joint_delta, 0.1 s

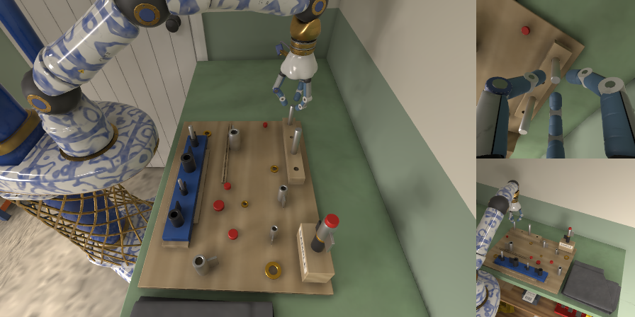R joints 3 52 29 58 -23 76 22, 648 108 979, 0 0 -100, 100 0 0, 31, tips 0 -23 147, 21 12 146, -20 12 147. Torso joints 536. Base. Camera 532 -466 1402, -6 64 -76, 100 4 -4

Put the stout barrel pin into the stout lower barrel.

R499509496511498481503491t500505500i496498500m505497500 B500500500
